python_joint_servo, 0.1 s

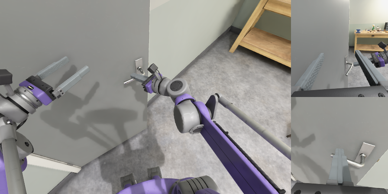R joints 3 -21 109 65 38 103, 437 -71 1090, 78 51 -37, 56 -83 3, 0. L joints 25 -29 90 92 71 87, 381 115 1252, 70 -71 -7, -71 -70 5, 80. Torso joints 286. Camera 26 -18 1550, 53 -14 -84, -25 -97 0
right.servo_j([0.059, -0.363, 1.903, 1.142, 0.665, 1.803])
right.gripper.move(0.000)
left.servo_j([0.445, -0.504, 1.563, 1.598, 1.236, 1.514])
left.gripper.move(0.080)
torso.move(0.286)

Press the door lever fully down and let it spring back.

right.servo_j([-0.066, -0.265, 1.968, 0.989, 0.570, 1.985])
